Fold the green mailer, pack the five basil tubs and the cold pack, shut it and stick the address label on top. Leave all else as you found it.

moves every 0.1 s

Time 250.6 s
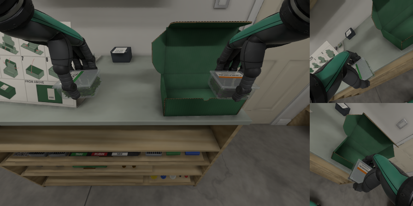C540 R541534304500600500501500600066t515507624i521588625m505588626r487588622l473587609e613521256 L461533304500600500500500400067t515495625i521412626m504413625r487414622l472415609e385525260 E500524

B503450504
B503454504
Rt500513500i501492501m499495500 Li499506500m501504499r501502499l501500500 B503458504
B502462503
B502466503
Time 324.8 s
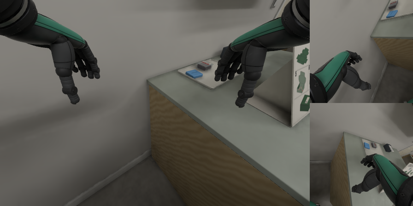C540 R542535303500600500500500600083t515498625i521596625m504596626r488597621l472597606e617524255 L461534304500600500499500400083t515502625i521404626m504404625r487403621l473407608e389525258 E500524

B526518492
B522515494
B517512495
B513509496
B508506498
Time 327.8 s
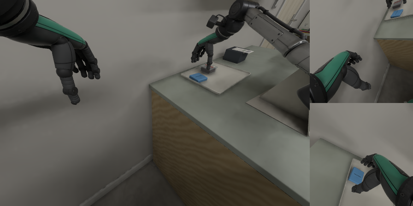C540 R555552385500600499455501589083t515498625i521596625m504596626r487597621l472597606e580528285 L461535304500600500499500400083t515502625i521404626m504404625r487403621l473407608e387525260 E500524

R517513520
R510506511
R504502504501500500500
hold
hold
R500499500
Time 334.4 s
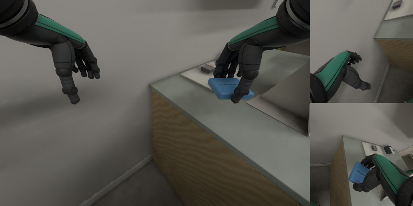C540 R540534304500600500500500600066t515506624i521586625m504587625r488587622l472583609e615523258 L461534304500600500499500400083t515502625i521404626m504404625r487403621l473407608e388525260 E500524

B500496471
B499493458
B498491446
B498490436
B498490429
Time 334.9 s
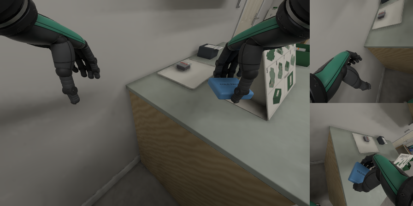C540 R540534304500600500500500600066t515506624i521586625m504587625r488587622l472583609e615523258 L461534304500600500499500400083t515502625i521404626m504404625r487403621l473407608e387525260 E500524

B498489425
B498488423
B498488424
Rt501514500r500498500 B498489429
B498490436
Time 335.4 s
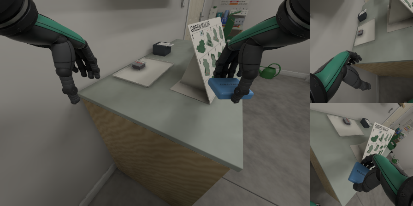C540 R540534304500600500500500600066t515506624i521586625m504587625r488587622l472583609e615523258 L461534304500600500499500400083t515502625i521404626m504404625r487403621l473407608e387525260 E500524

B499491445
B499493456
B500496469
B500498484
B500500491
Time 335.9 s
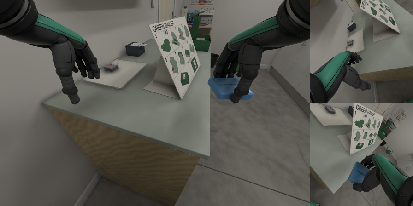C540 R540534304500600500500500600066t516506624i521586626m504587625r488587622l472583609e615523258 L461534304500600500499500400083t515502625i521404626m504404625r487403621l473407608e387525260 E500524

B501503485
B503507470
B505510456
B506513444
B507515435
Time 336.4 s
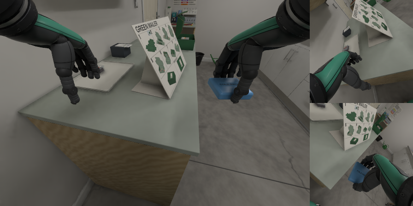C540 R540534304500600500500500600066t516506624i521586626m504587625r488587622l472583609e615523258 L461534304500600500499500400083t515502625i521404626m504404625r487403621l473407608e387525260 E500524

B507517428
B508517426
B508516427
B507515432
B506514440
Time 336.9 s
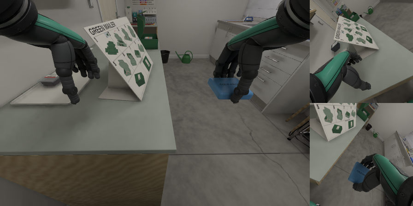C540 R540534304500600500500500600066t516506624i521586626m504587625r488587622l472583609e615523257 L461534304500600500499500400083t515502625i521404626m504404625r487403621l473407608e387525260 E500524

B505511451
B503508465
B501504481
hold
hold
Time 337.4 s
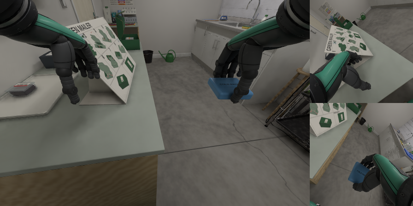C540 R540534304500600500500500600066t516506624i521586626m504587625r488587622l472583609e615523258 L461534304500600500499500400083t515502625i521404626m504404625r487403621l473407608e387525260 E500524

hold
Rt499514500
hold
hold
hold
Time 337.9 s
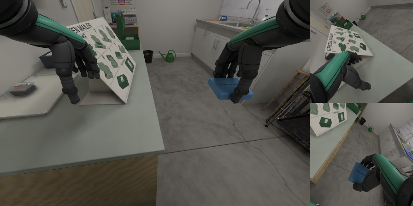C540 R540534304500600500500500600066t515506625i521586626m504587625r488587622l472583609e615523258 L461534304500600500499500400083t515502625i521404626m504404625r487403621l473407608e387525260 E500524

L491500503
L480500508500499500500
L465500514
L454500519500498500500
L446500522500498500500
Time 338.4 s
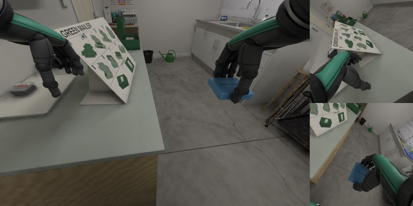C540 R540534304500600500500500600066t515506625i521586626m504587625r488587622l472583609e615523258 L446534311501600500501500400083t515502625i521404626m504404625r487403621l473407608e382528252 E500524

L443500523500498501500
L441500523500498501500
L441500523500497501500
L441502523
L442505523501498500500
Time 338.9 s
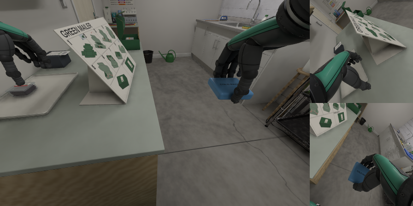C540 R540534304500600500500500600066t515506625i521586626m504587625r488587622l472583609e615523258 L415535324500600499505499400083t515502625i521404626m504404625r487403621l473407608e376531240 E500524

L443509522501498500500e495500486
L443513521500498501500
L443516521500498501500
L444518521
L444519521501498500500
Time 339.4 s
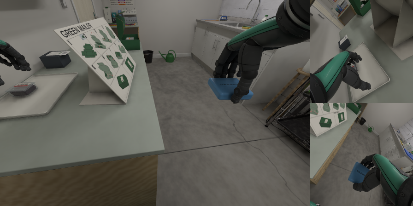C540 R540534304500600500500500600066t515506625i521586626m504587625r488587622l472583609e615523258 L385542335500600499508499400083t515502625i521404626m504404625r487403621l473407608e375532237 E500524

L445518522
L448517525500499501500
L452516530500499501500
L458514535
L464512537
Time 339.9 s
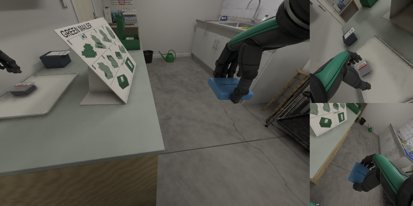C540 R540534304500600500500500600066t515506625i521586626m504587625r488587622l472583609e615523258 L359551350501600500510499400083t515502625i521404626m504404625r487403621l473407608e380533249 E500524

L475509531
L485505523500500501500
L494501512
L500499505
hold
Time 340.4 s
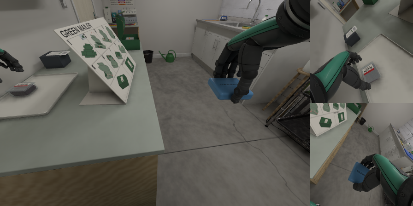C540 R540534304500600500500500600066t515506625i521586626m504587625r488587622l472583609e615523258 L352553358500600500510500400083t515502625i521404626m504404625r487403621l473407608e390529264 E500524

hold
hold
Rt501514500i499491500m501497500
hold
L501499501
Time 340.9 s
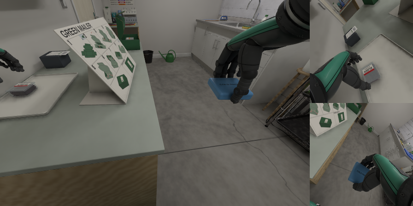C540 R540534304500600500500500600066t516506625i521586626m505587625r488587622l472583609e615523258 L352553358500600500510500400083t515502625i521404626m504404625r487403621l473407608e390529264 E500524

hold
hold
hold
L500508500
L500517501
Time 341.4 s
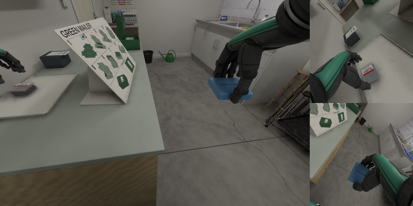C540 R540534304500600500500500600066t516506625i521586626m505587625r488587622l472583609e615523258 L353555359500600500510500400083t515502625i521404626m504404625r487403621l473407608e390530264 E500524

L499527502
L498531503
L498531501e495511494
L500525500
L500517499
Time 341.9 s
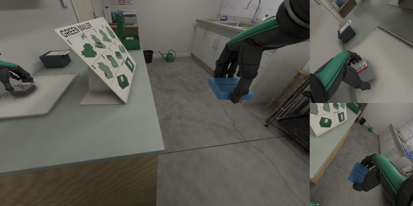C540 R540534304500600500500500600066t516506625i521586626m505587625r488587622l472583609e615523258 L352569360500600500510500400083t515502625i521404626m504404625r487403621l473407608e388536262 E500524

L500510500
L500505500
hold
hold
Lt500498500i500502500m500503500r500503500l499504501
Lt500493500i500508500m500508500r500509500l499509502
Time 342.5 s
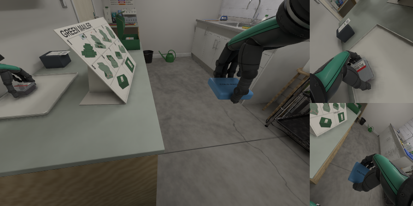C540 R540534304500600500500500600066t516506625i521586626m505587625r488587622l472583609e615523258 L352571360500600500510500400082t515502625i521405626m504405625r487404621l473408608e387537261 E500524

Lt500489500i500511500m500512500r500512500l499512501
Lt500489500i500511500m500512500r500512500
Lt500503500i500511500m500511500r500510500l500493498
Lt499496500i500499500m500498500r500502500l500496499
Lt500488500i500499500m500497499l500499500
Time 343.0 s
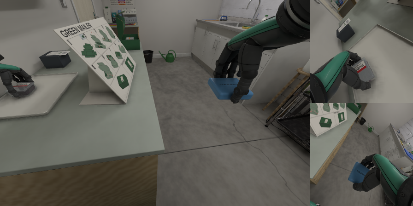C540 R540534304500600500500500600066t516506625i521586626m505587625r488587622l472583609e615523258 L352571360500600500510500400068t515501624i521417626m504417626r487419622l472412609e387537261 E500524

Lt500481500i500500499m500497499r500497500l500501500
Lt500485500i500504500m500501499r500501500l500501500
Lt499487500i500509500m500506500r500502500
Rt499514499i500492499m499497500 Li500510500m500507500l501500500
Ll501500500
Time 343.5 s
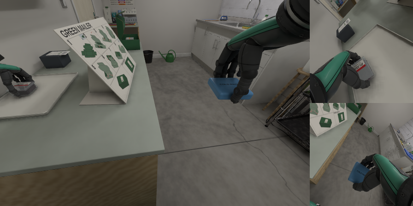C540 R540534304500600500500500600066t516506625i521586626m505587625r488587622l472583609e615523258 L352571360500600500510500400066t515495625i521413625m504414625r487414622l473415609e387537261 E500524

Lt500486500i500508500m500505500
hold
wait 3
L499499499
hold
L499499499
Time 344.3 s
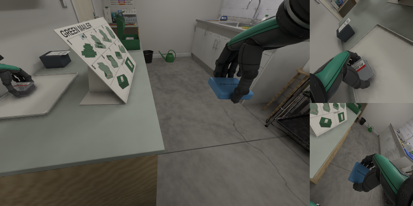C540 R540534304500600500500500600066t515506624i521586625m504587625r488587622l472583609e615523258 L352571360500600500510500400066t515495625i521414625m504414626r487415622l473415609e387537261 E500524

hold
hold
L500494500
L500487500
L501476500
L502468498
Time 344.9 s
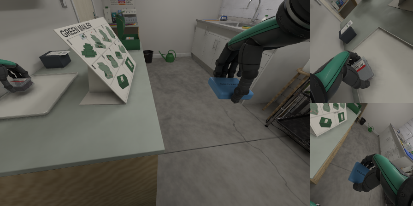C540 R540534304500600500500500600066t515506624i521586625m504587625r488587622l472583609e615523258 L352564360500600500510500400066t515495625i521414625m504414626r487415622l473415609e388535262 E500524

L506464493
L511465485
L520469475
L530476466501500500500
L540481463
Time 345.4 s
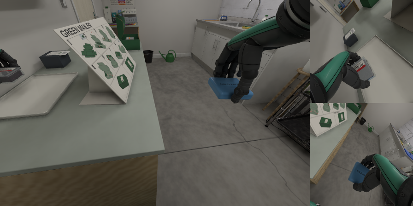C540 R540534304500600500500500600066t515506624i521586625m504587625r488587622l472583609e615523258 L362549348499600501510501401066t515495625i521414625m504414626r487415622l473415609e380533250 E500524

L547483465
L553483471499501499500
L556482475499502499500e494494483
L557482477
L557481478500502499500
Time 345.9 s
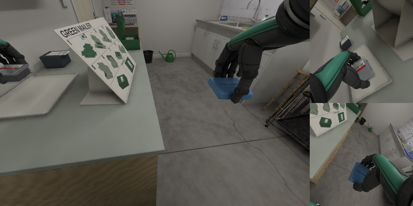C540 R540534304500600500500500600066t515506624i521586625m504587625r488587622l472583609e615523258 L390541334499600501508501400066t515495625i521414625m504414626r487415622l473415609e375532237 E500524

L558483478
L558484477499502499500
L559487477499502499500
L559491476499502499500
L559496476499502499500
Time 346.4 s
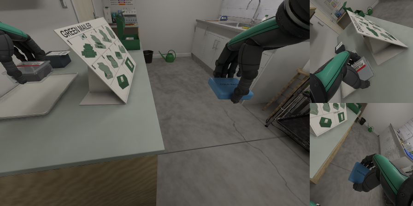C540 R540534304500600500500500600066t515506624i521586625m504587625r488587622l472583609e615523258 L420534321499600500505500400066t515495625i521414625m504414626r487415622l473415609e376531240 E500524

L559498475500502499500e507494517
L560499475500502499500e509494521
L560499475499503499500e512493526
L557499476e516491530
L552499478500502499500
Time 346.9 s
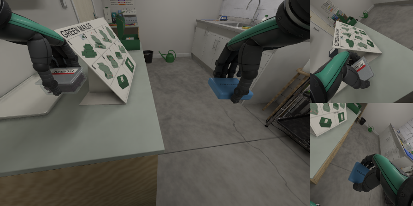C540 R540534304500600500500500600066t515506624i521586625m504587625r488587622l472583609e615523258 L450534308499600500502500400066t515495625i521414625m504414626r487415622l473415609e381527252 E500524

L540500483
L527499489
L513500494499501500500
hold
hold
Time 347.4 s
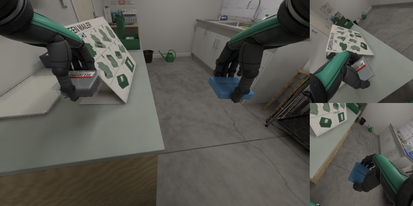C540 R540534304500600500500500600066t515506624i521586625m504587625r488587622l472583609e615523258 L460534304499600500500500400066t515495625i521414625m504414626r487415622l473415609e387525260 E500524

L500499500
Rt500514500m501497500r499498499
B500495504
B499487511
B498477519
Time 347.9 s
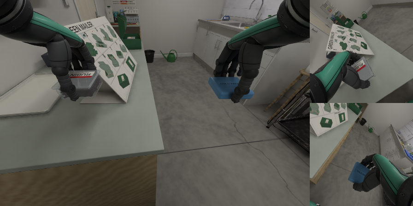C540 R540534304500600500500500600066t515506625i521586625m505587625r487587621l472583609e615523257 L460534304500600500500500400066t515495625i521414625m504414626r487415622l473415609e387525260 E500524

B498468526
B498459534
B498452540
B498447545
B498442549
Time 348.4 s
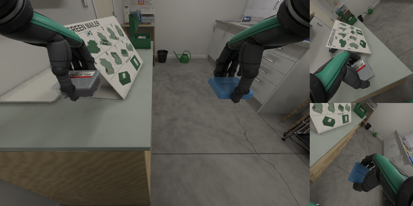C540 R540534304500600500500500600066t515506625i521586625m505587625r487587621l472583609e613523256 L460534304500600500500500400066t515495625i521414625m504414626r487415622l473415609e385525262 E500524

Lt499486500r501502500l499500500 B498438552
B498437553
B498437553
B498439551
B498442548
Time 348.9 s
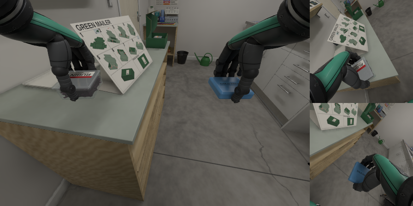C540 R540534304500600500500500600066t515506625i521586625m505587625r487587621l472583609e613523256 L460534304500600500500500400066t515495625i521414625m504414626r488415622l472415609e385525262 E500524

B498447544
B498453540
B498461533
B498469526
B499478518
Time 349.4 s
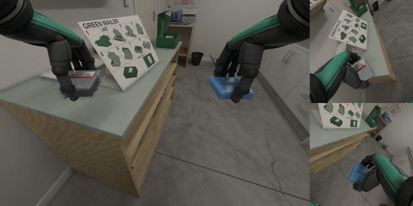C540 R540534304500600500500500600066t515506625i521586625m505587625r487587621l472583609e614523257 L460534304499600500500500400066t515495625i521414625m504414626r488415622l472415609e386525261 E500524

B499488510
Rm499497499r501497500 B500495505
B501494508
Lt501485500 B502487517
B503480527
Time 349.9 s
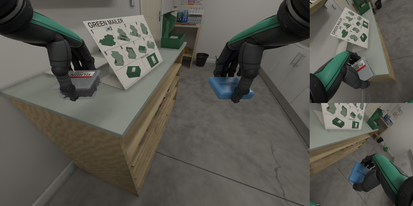C540 R540534304500600500500500600066t515506625i521586625m504587625r487587621l472583609e615523256 L460534304500600500500500400066t515495625i521414625m504414626r488415622l472415609e387525261 E500524

B505473536
B507467544
B508461552
B509456560
B510451567
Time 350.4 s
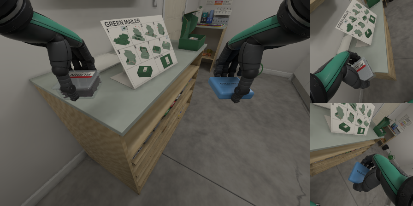C540 R540534304500600500500500600066t515506625i521586625m504587625r487587621l472583609e614523255 L460534304500600500500500400066t515495625i521414625m504414626r488415622l472415609e386525262 E500524

B511446572
B512443576
B513440580
B514439583
B514437585
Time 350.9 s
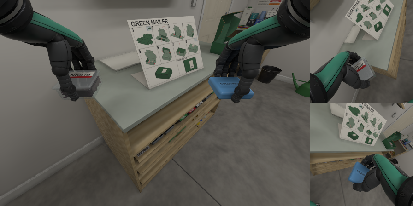C540 R540534304500600500500500600066t515506625i521586625m504587625r487587621l472583609e614523254 L460534304500600500500500400066t515495625i521414625m504414626r488415622l472415609e386525263 E500524

B514437585
B514438584
B514440581
B513442579
B512444575
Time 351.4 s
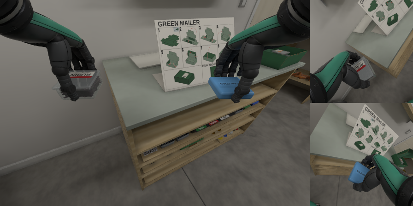C540 R540534304500600500500500600066t515506625i521586625m504587625r487587621l472583609e615523258 L460534304500600500500500400066t515495625i521414625m504414626r488415622l472415609e387525260 E500524

B511448570
B510453563
B508458556
B507463549
B506469541
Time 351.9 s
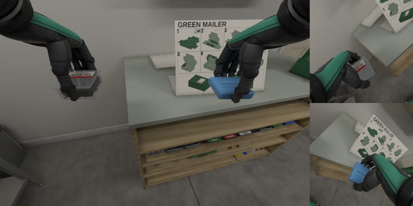C540 R540534304500600500500500600066t515506625i521586625m504587625r487587621l472583609e614523256 L460534304500600500500500400066t515495625i521414625m504414626r488415622l472415609e386525261 E500524

B504476532
B503483523
B502490514
hold
B500497500
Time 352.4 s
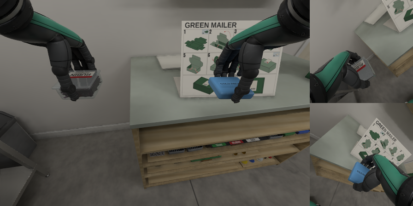C540 R540534304500600500500500600066t515506625i521586625m504587625r487587621l472583609e615523258 L460534304500600500500500400066t515495625i521414625m504414626r488415622l472415609e387525260 E500524

B500493500
B500488501
B500485501
B500480501
B501476502
